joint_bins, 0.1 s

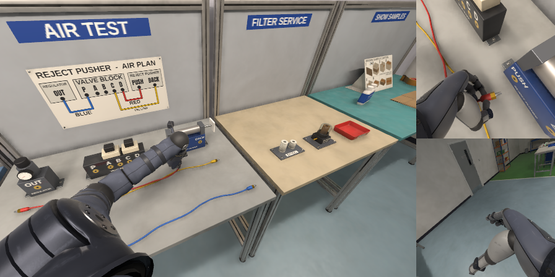R joints 22 130 17 138 83 -95 164, 383 -401 523, 80 -16 -57, -19 -98 0, 96, tips 15 -12 123, 21 106 124, 4 106 125, -13 107 122, -28 104 102. L joints 14 48 -10 93 27 -93 161, 517 515 47, 66 4 -75, 63 -57 53, 3, tips 18 -34 106, 18 -58 108, 6 -46 62, -10 -43 56, -22 -42 50. Torso joints 781. Base. Head 37 38. Camera 119 52 645, 63 47 -62, 60 -80 0

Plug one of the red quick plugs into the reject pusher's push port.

128 128 128 128 128 128 128 255 128 128 128 128 128 128 128 128 128 128 128 128 128 128 128 131 124 131 122 129 126 132 0 129 127 127 129 129 127 128 128 128 128 128 128 128 128 128 128 128 128 128 128 128
